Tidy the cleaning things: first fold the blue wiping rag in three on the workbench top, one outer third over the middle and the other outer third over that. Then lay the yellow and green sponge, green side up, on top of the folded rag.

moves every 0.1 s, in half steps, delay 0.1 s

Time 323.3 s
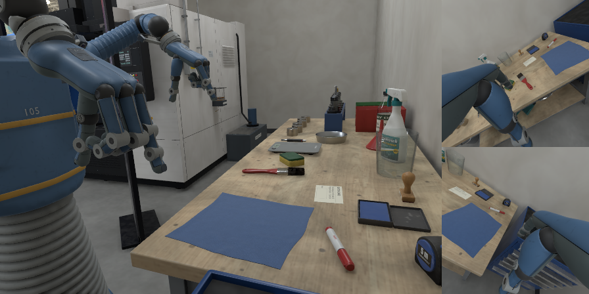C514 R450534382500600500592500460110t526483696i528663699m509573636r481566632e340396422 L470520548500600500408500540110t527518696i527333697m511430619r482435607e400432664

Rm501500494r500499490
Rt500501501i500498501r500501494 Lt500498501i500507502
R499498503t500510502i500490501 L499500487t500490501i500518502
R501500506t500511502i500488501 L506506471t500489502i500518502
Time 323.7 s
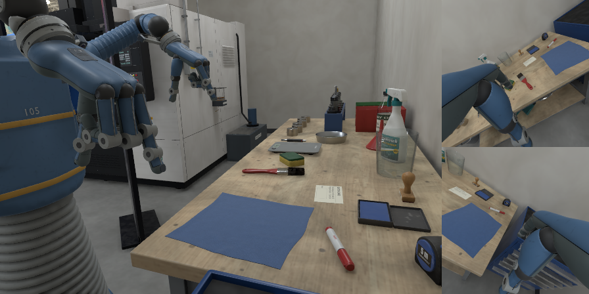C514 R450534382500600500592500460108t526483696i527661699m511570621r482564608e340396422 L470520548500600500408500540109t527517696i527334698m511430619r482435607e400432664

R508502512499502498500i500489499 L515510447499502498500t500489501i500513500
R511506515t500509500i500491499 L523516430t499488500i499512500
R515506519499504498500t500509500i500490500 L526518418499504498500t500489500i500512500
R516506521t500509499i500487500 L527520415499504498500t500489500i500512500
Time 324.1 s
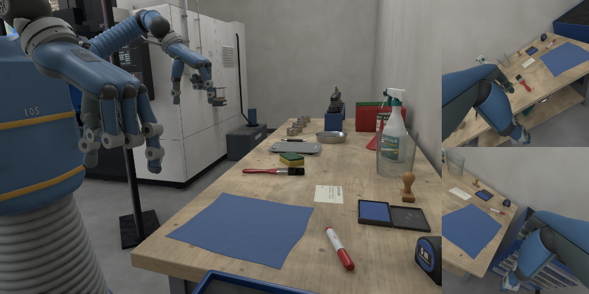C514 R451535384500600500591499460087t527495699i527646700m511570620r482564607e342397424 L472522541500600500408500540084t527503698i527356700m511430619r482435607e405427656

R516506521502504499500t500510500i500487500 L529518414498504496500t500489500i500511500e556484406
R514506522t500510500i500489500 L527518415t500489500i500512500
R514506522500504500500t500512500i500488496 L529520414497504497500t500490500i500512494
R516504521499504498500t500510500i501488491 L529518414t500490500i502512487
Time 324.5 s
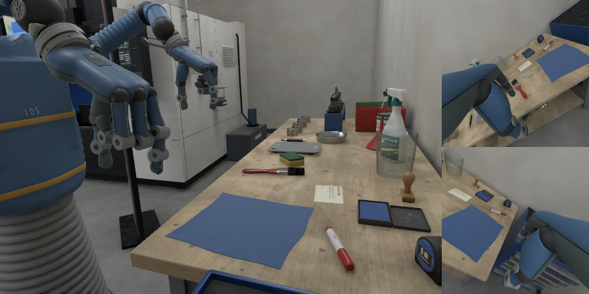C514 R455537388501600500591499458067t527508698i527631700m511570620r482564607e345398429 L478526527500600501409499542062t526488698i527372700m511430619r482435607e413422640

R517504523t500510500i502488484 L531520413497504497500t500490500i504512480
R516506521499502498500t500510500i503489483 L529518414496504495500t500490497i503510485
R516506521499504498500t500510496i503490489 L529518414t501490491i502510492e545514411
R515506519t501510491i502490495 L529518414496504495500t502490484i501507498e544520412
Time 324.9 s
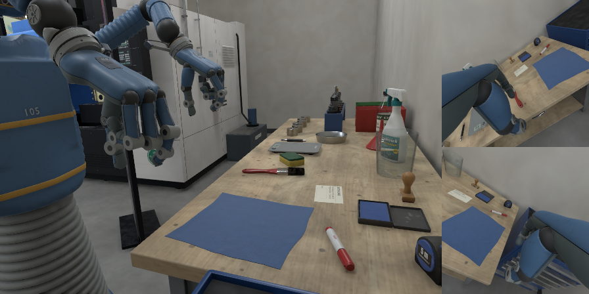C514 R458538391501600499590499456045t527521698i529613683m511570620r482564607e349399435 L484530512500600501410499544040t527476698i530389680m511430619r482435607e420421625

R516506521t502511485i500498499 L529518414t502490481e541524411
R516506521500502500500t502510481i500496499 L529520414t501489486i500502500e537526408
R517506523500504500500t501511487i500498500 L529520414497504497500t501490493
R516504521t500509493 L530518412t500493499
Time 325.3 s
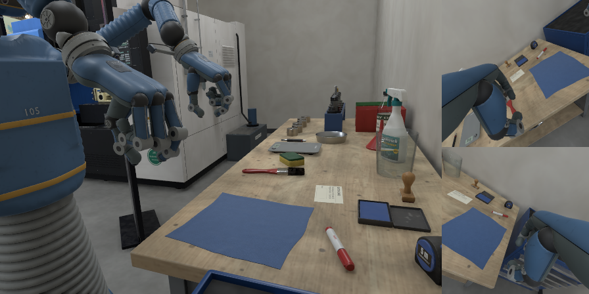C514 R461540395501600499589498454026t529536683i531606678m511570620r482564607e352401440 L489534498500600501411500546023t529462678i531396678m511430619r482435607e426423611

R517504523501504497500t500506499 L531518413498504495500t500499503i501506498m500500498r500500498
R514506522t500501502i501494498m500500498r500500497 L531518413t500502500i500501500m500500501r500500499
R516506521499502498500t500498500i500499500m499500500r500500499 L529518414498502495500t500498499m500500501r500500501e526540413
R516506521499504498500t501503499i500501500 L529518414496504495500t500496498r500500501
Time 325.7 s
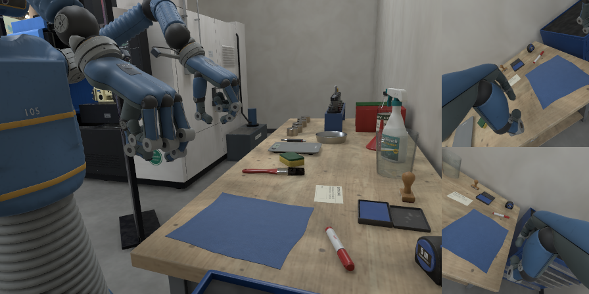C514 R464541398502600499588498452017t529544676i531604679m511570620r482564607e355403445 L494538485500600501412500548016t529456678i532399677m511430618r482435606e430426596

R515506519m500500501r500500501 L528518421
R513504518r500500501 L526516431
R508502514500502500500t500501500 L521510444496502495500
R505500511 L515506456
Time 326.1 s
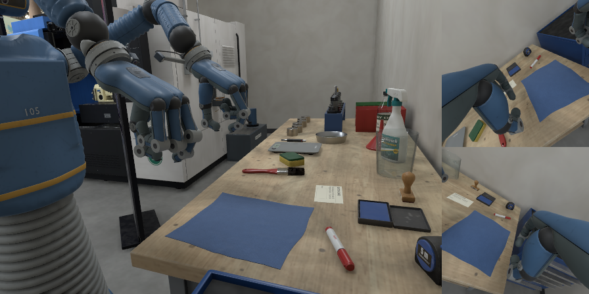C514 R468543402502600499587497451015t530547676i531603678m511570620r482564606e358406450 L500542469501600500413500549014t529453676i531397678m511430620r482435607e433432583

R501500508 L509502472
R500498504 L504500485498500496500
hold
hold
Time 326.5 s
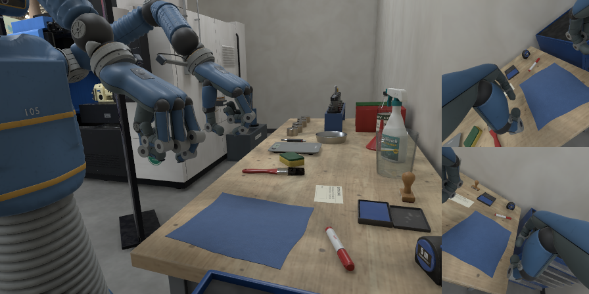C514 R469543404502600499587498450015t530547676i531604678m511570620r482564607e359407452 L503544463502600499413502550014t529453676i531397678m511430620r482435607e434434577

hold
hold
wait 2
R496494500 L494494501
R495494498
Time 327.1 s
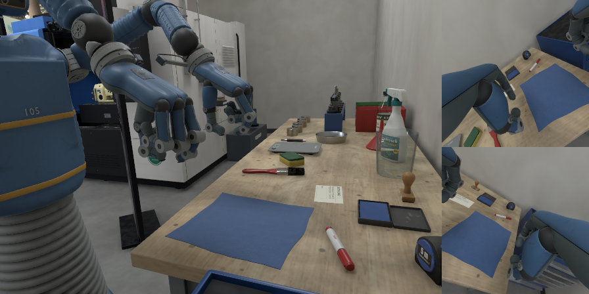C514 R469543404502600499587498450015t530547676i531604678m511570620r482564607e359407452 L503543463503600499413503550014t529453676i531397678m511430620r482435607e434434577

hold
hold
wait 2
R498500501 L496500502
R496508502e514530496 L496508502e507534492
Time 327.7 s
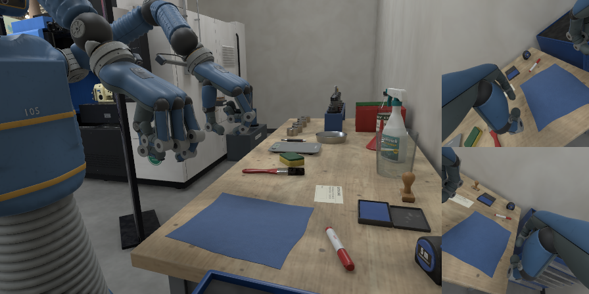C514 R469543404502600499587498450015t530547676i531604678m511570620r482564607e359406452 L503543463503600499413503550014t529453676i531397678m511430620r482435607e434434577

R496522500e513544494 L496522502e507548492
R496540500e513560494 L496540500e507564490
R497554499e516570491 L497554499e508570488
R497562499e518574492 L497560499e507574486
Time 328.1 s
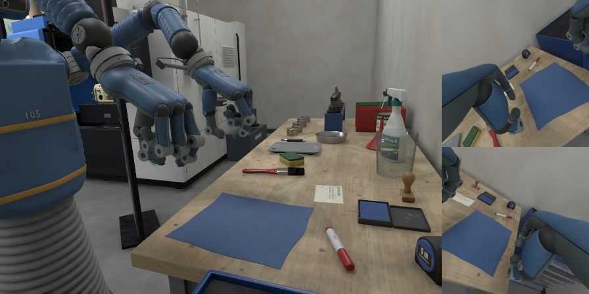C514 R469547404502600499587498450015t530547676i531604678m511570620r482564607e359410452 L503547463503600499413503550014t529453676i531397678m511430620r482435607e434438577

R497562499e518574492 L497562499e507572486
R497552499e515570493 L496552500e506568489
R496548502e512568492 L496548500e506568489
R496546502e512568492 L496546500e505568491
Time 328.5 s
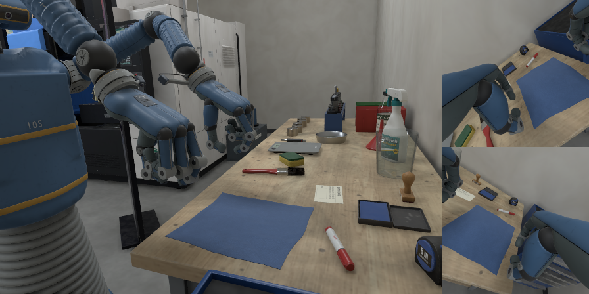C514 R469558404502600499587498450015t530547676i531604678m511570620r482564607e360420452 L503558463502600499413503550014t529453676i531397678m511430620r482435607e434448577

R496550502e512570492 L496548502e506570489
R497552499e515572493 L496552502e506570489
R497552499e515570493 L498552501e506570489
R497550499e512568492 L497550499e506568489
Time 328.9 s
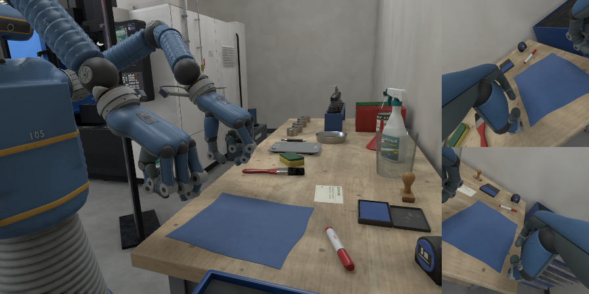C514 R469566404502600499587498450015t530547676i531604678m511570620r482564607e360429452 L503566463503600499413503550014t529453676i531397678m511430620r482435607e434457577

R497548499e512568492 L497548499e506568489
R497548499e512568492 L496548500e504568489
R497548499e512568492 L496548500e505568491
R498544501e510566493 L496544500e505566491
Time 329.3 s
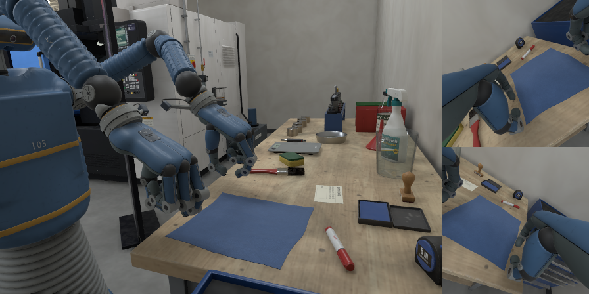C514 R469575404502600499587498450015t530547676i531604678m511570620r482564607e360438452 L503576463502600499413503550014t529453676i531397678m511430620r482435607e434466577

R496536502e506560495 L498536501e504562494
R498520501e506544495 L498520501
hold
R497498499
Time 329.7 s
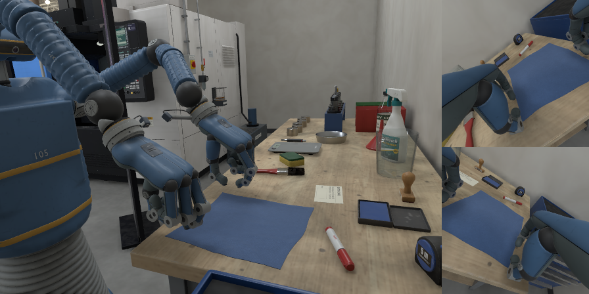C514 R469583404502600499587498450015t530547676i531604678m511570620r482564607e359446452 L503583463503600499413503550014t529453676i531397678m511430620r482435607e434474577

hold
L496500500
hold
hold
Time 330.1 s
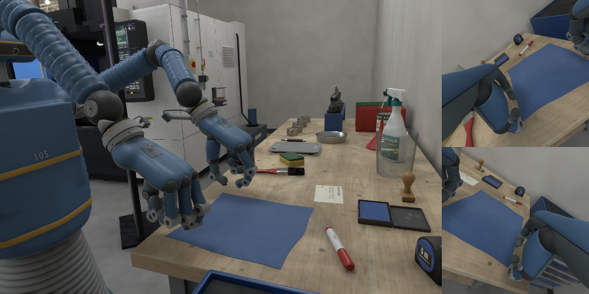C514 R469583404502600499587498450015t530547676i531604678m511570620r482564607e359446452 L503583463503600499413503550014t529453676i531397678m511430620r482435607e434474577

R499504503 L496506495
R502514505 L494514492
R507526510 L492528488
R509534511 L492534486
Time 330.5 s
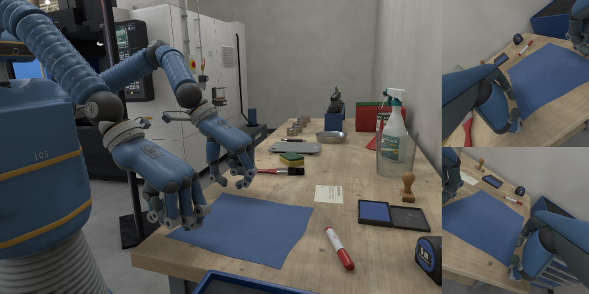C514 R469584404502600499587498450015t530547676i531604678m511570620r482564607e360447452 L502584463502600499413503550014t529453676i531397678m511430620r482435607e434475577

R508530512 L492530488
R504520509 L494520492500500500500
R500506504499502498500 L496508495
L495500498
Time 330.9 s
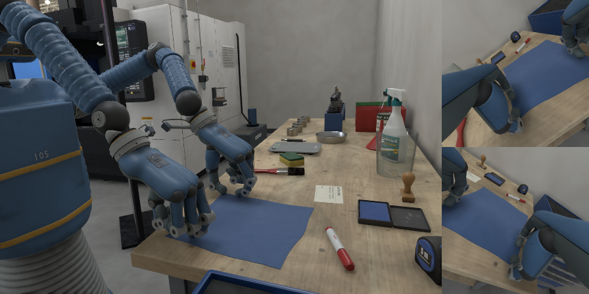C514 R471589406502600499587498450015t530547676i531604678m511570620r482564607e363451454 L502589460502600499413502550014t529453676i531397678m511430620r482435607e435477573

hold
hold
hold
R498500501
R498500501 L497500499
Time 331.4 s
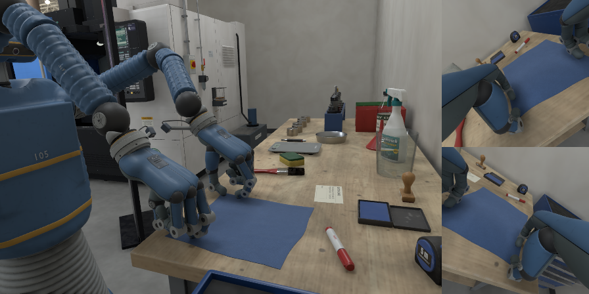C514 R471590406502600499586497449015t530547676i531604678m511570620r482564607e363451455 L501590460502600499413503550014t529453676i531397678m511430620r482435607e435477573

R498502501 L497502499
R497504499 L496504500
R497504499 L496504502
hold
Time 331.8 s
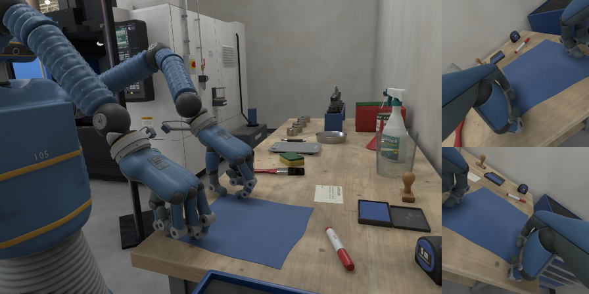C514 R471590406502600499586497449015t530547676i531604678m511570620r482564607e363452455 L502590460502600499413503550014t529453676i531397678m511430620r482435607e435477573

hold
R496502500500498500500 L492502501
R491502500500496500500 L485502505500498500500i500499500
R485502500500494500500 L473502508500494500500t501501501
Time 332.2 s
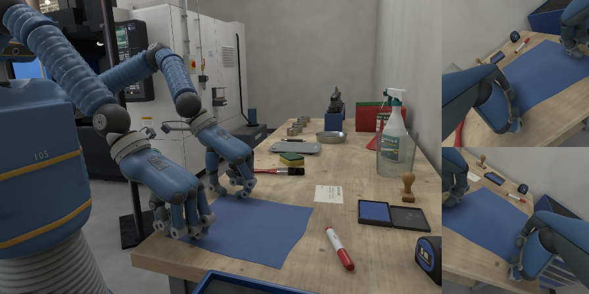C514 R471590406502600499586497450014t530547676i531603678m511570620r482564607e364452454 L501590460502600499413503550013t529453676i531397678m511430620r482435607e435477573

R477502502500492500500 L461502511500492500500
R471502504500490500500 L454502514502490499500i500500501
R471502504500488500500i499500501 L448504517503488501500t500502501
R473504503500488500500 L452504515503488501500
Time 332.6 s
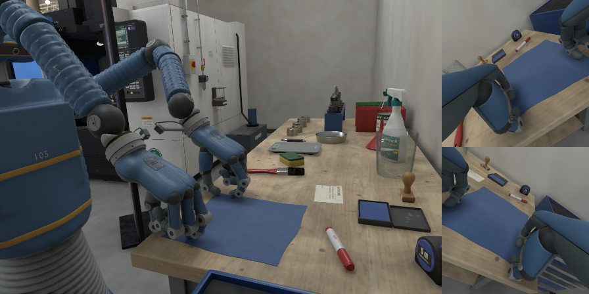C514 R468590406503600498589497454014t530548676i531604678m511570620r482564607e362450451 L496590462503600498411503546013t530452676i531396678m511430620r482435607e433474574

R477504502500490500500t499499501 L459504512501490502500
R483504501 L471504509t500502501
R487504501501496502500
L491504504
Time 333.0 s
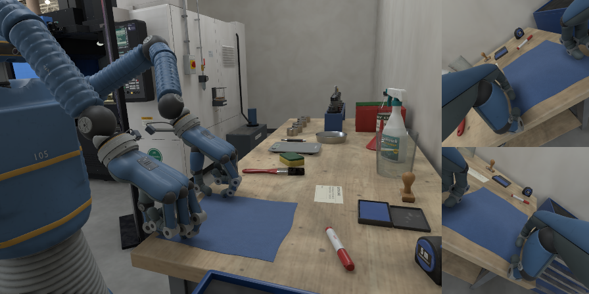C514 R465590407504600498591496458014t529548676i531604679m511570620r482564607e359447446 L490590464503600498409503541014t530453676i531396679m511430620r482435607e431470573

Rt500498501 L495504502503500501500t499503501
Ri500499500 Li499501500
hold
R494502501 L496502502
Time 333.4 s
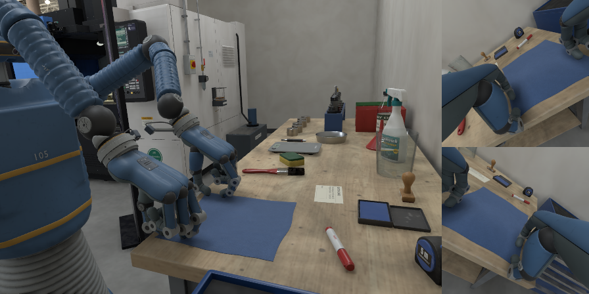C514 R465590407503600499591497459014t529547676i531604678m511570620r482564607e359447445 L490590464502600499409503541014t529453676i531397679m511430620r482435607e431470573

R496492502 L496492502
R497474499502500499500 L495474498502500499500
R511444491505500498500t500498500 L486444484505500498500e489486481
R532416479509500496500t500500499 L475416463507500497500t500499500e480476461
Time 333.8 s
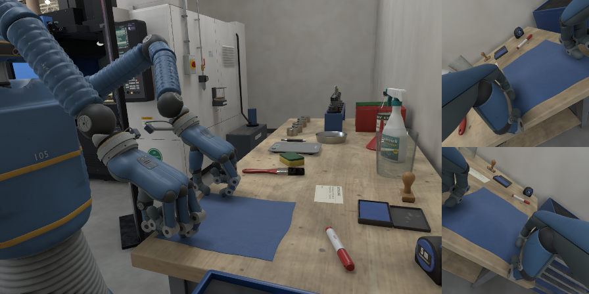C514 R465589407503600499591497459015t529546677i531603679m511570620r482564607e358446445 L489589464502600499409502541016t529455677i531397679m511430620r482435607e431469573

R560418462512498492500 L458416431513500494500t500498499e472478423
R582438448516498491500t500501500 L446438406515500493500i500500499e465488389
R597472438519498489500 L435470387518500492500e460506360
R605490432521500488500 L434488379520500491500e455520349
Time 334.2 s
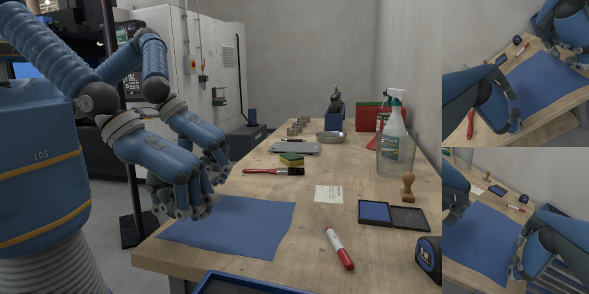C514 R476576402506600506591497460015t529546676i531603679m511570619r482564607e355445435 L483576453505600506409502541014t529454676i531397678m511430620r482435607e426464565

R607498431520500486500 L431496378518500492500e450532347
R606498434519500485500 L431496382517500490500e446540351
R603498438517500484500 L432498388514500492500e445550360
R600502439515500484500 L434500394512500492500e445558369
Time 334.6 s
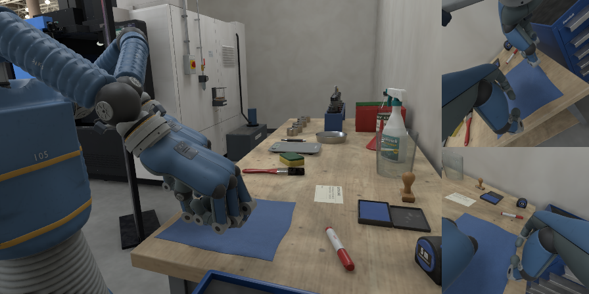C514 R495576391510598518592499460014t529546676i531603679m511570619r482564607e360460416 L473576433509598517408502540014t529454676i531397678m511430620r482435607e417466540

R588516447511502486500 L444514407510500493500e450566384
R574532455508502488500 L451530421508502494500e459572400
R558540467506502489500 L461538439
R543538478 L470536454500502496500
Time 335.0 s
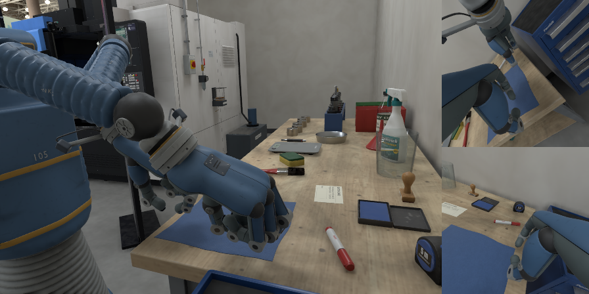C514 R510580382513596526592498461014t529546676i531603679m511570619r482564607e368482406 L463579417512596524408501540014t529454676i531397678m511430620r482435607e407474520

R525526488 L481522473498500496500
hold
hold
L499496503
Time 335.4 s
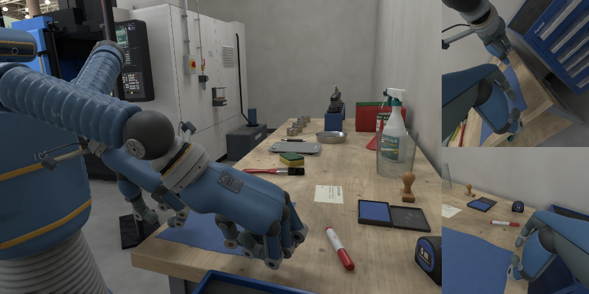C514 R515584379516595527592496460014t529546676i531603679m511570619r482564607e372495405 L460584411514596525408503540014t529454676i531397678m511430620r482435607e404479513

hold
R496498502
hold
hold
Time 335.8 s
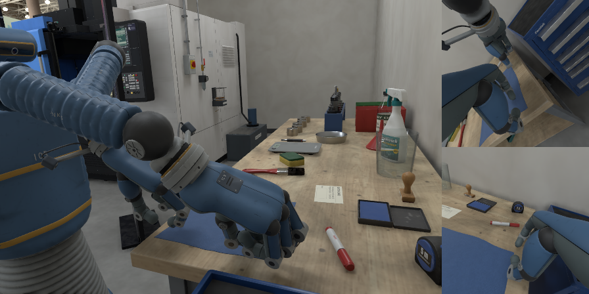C514 R515584379517595526591495460014t529546676i531603679m511570619r482564607e371495405 L460584411514596524408503540014t529454676i531397678m511430620r482435607e404479513

hold
L499494507
hold
L501496506
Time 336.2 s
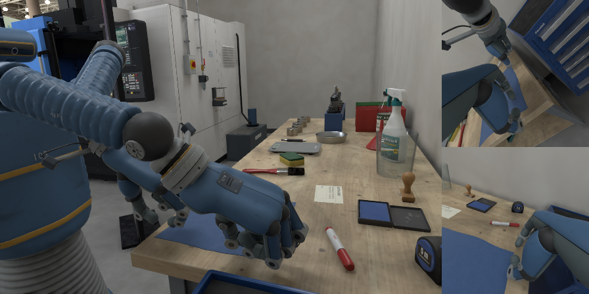C514 R515584379517595526591495460014t529546676i531603679m511570619r482564607e371495405 L461583412514596524408503540014t529454676i531397678m511430620r482435607e404479513

R495496504
hold
hold
R496502511 L496504500
R498510514 L494512496
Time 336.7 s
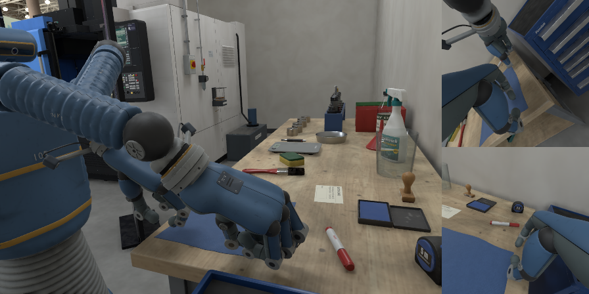C514 R515584379517595526591495460014t529546676i531603679m511570619r482564607e371495405 L461583412514596524408503540014t529454676i531397678m511430620r482435607e404479513

R500522520 L491522491
R502528519 L492528488
R501524517 L493524490e504552480
R500514513499500498500 L495518494e509550487
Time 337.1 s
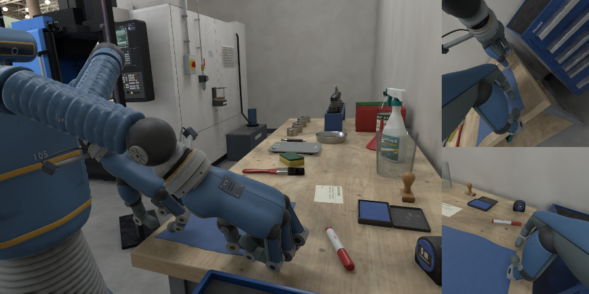C514 R516588381517595526591495460014t529546676i531603679m511570619r482564607e372497406 L460587410514596524408503540014t529454676i531397678m511430620r482435607e403481511

hold
R494498507 L498500501
L497498503
hold
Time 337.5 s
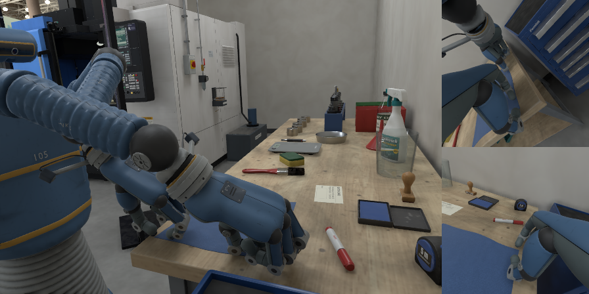C514 R517590382518595526591494460014t529547676i531603679m511570619r482564607e373497406 L459590409514596524408503540014t529454676i531397678m511430620r482435607e404485510

hold
R495500504 L499498503i500500501
R496500506 L500500504
R496502506 L500502504
L498504505
